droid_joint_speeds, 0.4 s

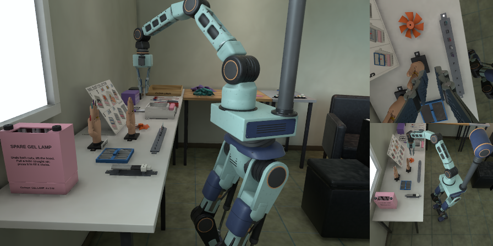R joints 73 42 18 72 -13 67 -125, 310 -528 1043, 0 0 -100, -94 34 0, 19. Torso joints 408. Base. Camera 544 894 1255, -30 -91 -27, -95 31 1

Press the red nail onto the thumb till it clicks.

[0.19, 0.14, -0.07, 0.38, -0.05, -0.52, -0.14, 0.87, 0.000, 0.000, 0.000, 0.000]
